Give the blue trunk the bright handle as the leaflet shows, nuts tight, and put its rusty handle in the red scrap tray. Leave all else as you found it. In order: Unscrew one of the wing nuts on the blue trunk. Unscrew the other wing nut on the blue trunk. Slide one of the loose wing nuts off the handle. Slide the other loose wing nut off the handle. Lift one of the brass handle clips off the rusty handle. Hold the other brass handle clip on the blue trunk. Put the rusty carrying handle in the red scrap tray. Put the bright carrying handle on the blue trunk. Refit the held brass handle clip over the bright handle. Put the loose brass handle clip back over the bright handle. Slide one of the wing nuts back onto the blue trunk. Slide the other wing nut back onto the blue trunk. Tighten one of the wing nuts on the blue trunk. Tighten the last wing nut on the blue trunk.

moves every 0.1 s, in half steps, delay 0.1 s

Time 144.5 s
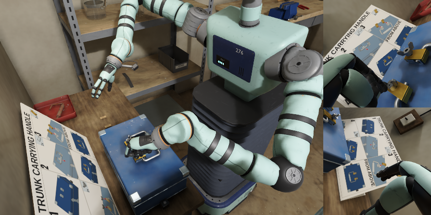C540 R437624421464591478470467410081t513490603i518586605m503589605e470555515 L475636350471596498595529507000t517463567i516470600m505464562e576622327

L493498520i496483506
L494498522i496482507
hold
L492498521
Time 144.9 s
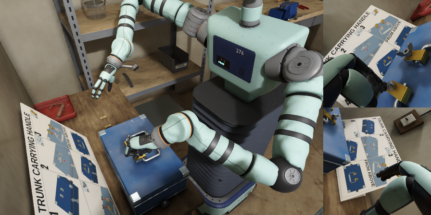C540 R437624421464591478470467410081t513490603i518586605m503589605e470555515 L475636351471596498595530507000t518463567i516468600m505464562e576622328

Li497485505
Li497486505
L492498518
L495498512
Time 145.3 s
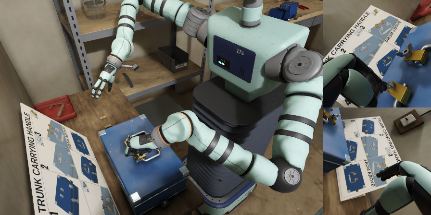C540 R437624421464591478470467410081t513490603i518586605m503589605e470555515 L475636351471596497595530507000t518463567i516467600m505464562e575622328

L500494504i497487505
L501484502
L501476502
L497476518i498489504
